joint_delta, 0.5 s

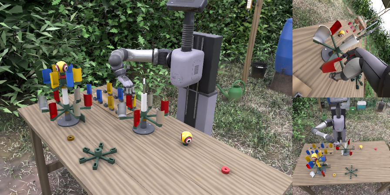R joints 92 46 96 98 -64 -69 -41, 470 -37 158, 0 -1 -100, -1 100 -1, 36, tips 13 6 105, 13 72 105, 5 37 62, -8 34 55. Torso joints 670. Base. Camera 1212 907 686, -62 -67 -41, -74 67 2

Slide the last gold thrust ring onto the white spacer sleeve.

R532522498508447530691488t500510500i500489500m500500499r500499500 T504
